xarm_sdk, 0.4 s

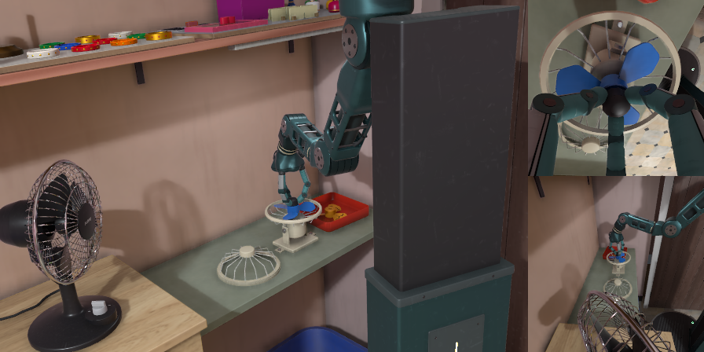R 580 -3 928, -12 -2 -99, -98 -17 12, 23, tips 0 -19 152, 17 10 152, -18 11 152. Base. Camera -799 524 1549, 89 -29 -34, -33 -94 -9
arm.set_servo_cartesian([580.0, -2.6, 927.7, 173.0, 0.0, -80.4])
arm.set_gripper_position(135)
arm.move_thumb(0.0, -19.3, 151.6)
arm.move_index(17.0, 9.8, 152.2)
arm.move_middle(-18.3, 10.6, 151.6)
base.move(0.0, 0.0, 0.0)

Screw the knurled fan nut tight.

arm.set_servo_cartesian([579.2, -2.4, 931.4, 173.1, 0.0, -78.6])
arm.set_gripper_position(154)
arm.move_thumb(0.0, -22.0, 152.0)
arm.move_index(18.7, 11.2, 152.6)
arm.move_middle(-20.1, 12.0, 152.3)
base.move(0.1, 0.0, 0.0)
